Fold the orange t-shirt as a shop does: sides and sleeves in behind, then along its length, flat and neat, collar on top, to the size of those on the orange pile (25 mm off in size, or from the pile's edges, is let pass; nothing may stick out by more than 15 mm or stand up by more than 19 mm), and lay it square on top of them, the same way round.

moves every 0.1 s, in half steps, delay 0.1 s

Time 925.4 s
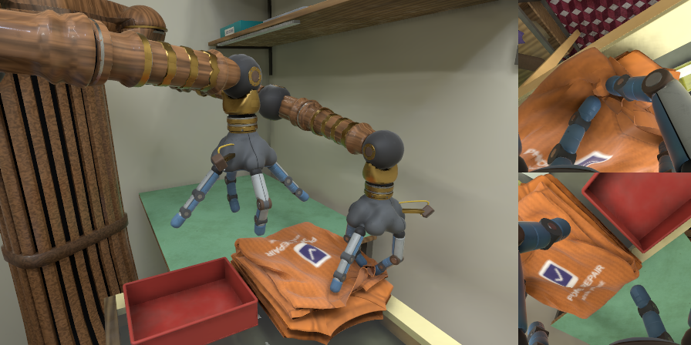C516 R491569411500600500457500590109t500436679i646500658m500564679r356500660e413484342 L562607421499600503563504423030t500524678i638500664m500475677r363500665e509516506

Lt500511501m500494502r493500494
Lt500503501m500495502
Lt500495499i499500501m500504499r499500500
Lt500487496i496500504m500513494r507500505
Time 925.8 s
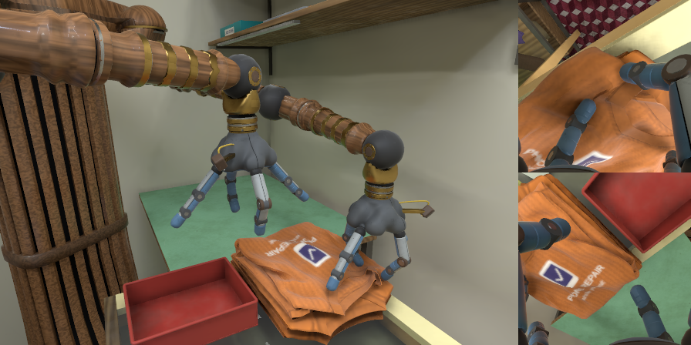C516 R491569411500600500457500590109t500436679i646500658m500564679r356500660e413484342 L562607420499600503563503423047t500537679i646500657m500470678r354500658e509516506

L497500503t500484493i492500507m500520490
Lt500487494i491500507r510500508
Lt500495498i492500507m500507497r506500504
Lt500501502i492500506m500498503r503500502
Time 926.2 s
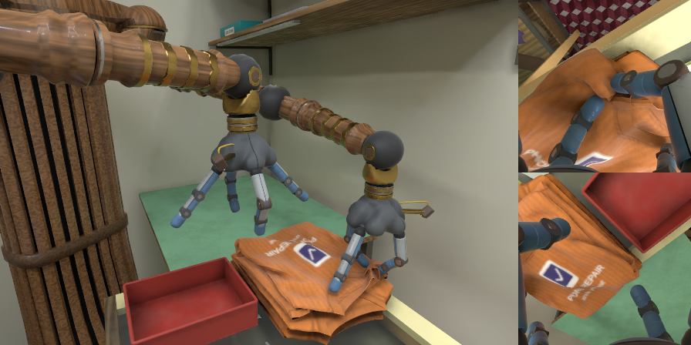C516 R491569411500600500457500590109t500436679i646500658m500564679r356500660e413484342 L562607421499600503563504423012t500520672i637500665m500489669r367500668e509517506

Lt500505503i492500505m500493505r501500501
L497498503t500504503i492500505m500493505
Lt500503503i496500503m500495504r496500497
L497500503i497500501m500497503r495500496
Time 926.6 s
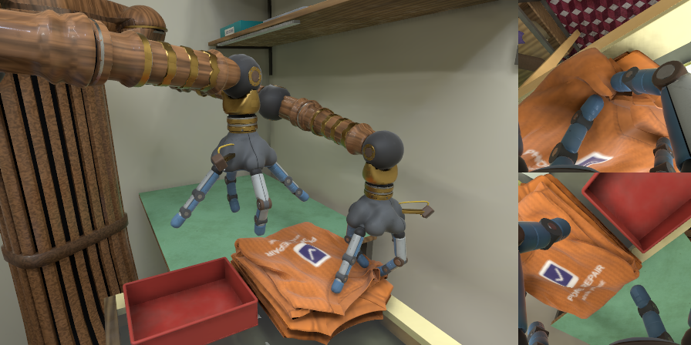C516 R491569411500600500457500590109t500436679i646500658m500564679r356500660e413484342 L562607421499600503563503423022t500524676i628500671m500483674r371500671e509517507

Li502500498m500497502r493500495
Li506500495m500498502r490500493
Lt500501501i508500495m500497502r490500492
L497500500i507500495r492500494
